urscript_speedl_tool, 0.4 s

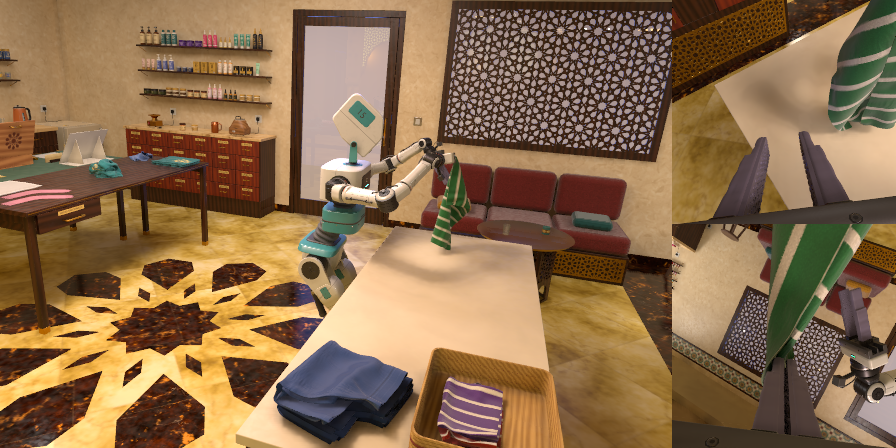R 591 384 2370, 58 8 81, -79 29 54, 2. L 643 550 2613, 48 72 -50, -72 0 -69, 36. Base. Camera 857, 1 30 95, 100 -5 0

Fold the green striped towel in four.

speedl(in_tool([-0.004, 0.000, -0.004, 0.00, 0.04, -0.09]), a=5) # right
rq_move(255) # right
speedl(in_tool([-0.003, 0.004, -0.001, -0.01, 0.03, 0.02]), a=5) # left
rq_move(184) # left
set_base([0.000, 0.000, 0.000])
